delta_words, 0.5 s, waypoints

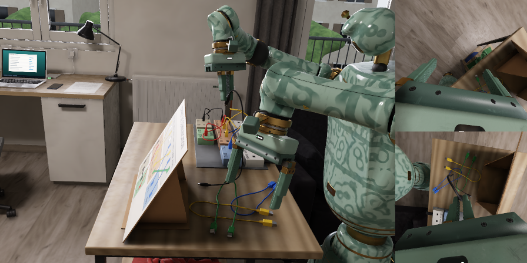R 99 258 966, 11 96 -24, -91 0 -42, 9. L 128 345 596, -19 97 -16, -62 1 79, 110. Base. Camera 582, 2 36 93, 100 -6 0

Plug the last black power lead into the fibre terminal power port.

R right 4 up 70 away 4 tipnear 14 cw 14 tipright 5 close 9 L right 0 B500500500
